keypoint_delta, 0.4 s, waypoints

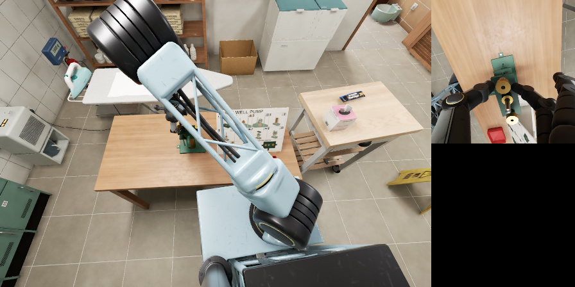R -204 841 588, 0 100 0, 23 0 97, 33, tips 0 -29 175, 30 107 170, 0 27 177, -30 106 170. Base. Camera 1880, 0 87 49, 100 0 0

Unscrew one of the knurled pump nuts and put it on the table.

R500499499483501517515500483t500504500i500518487m500496500r500518486 B500500500
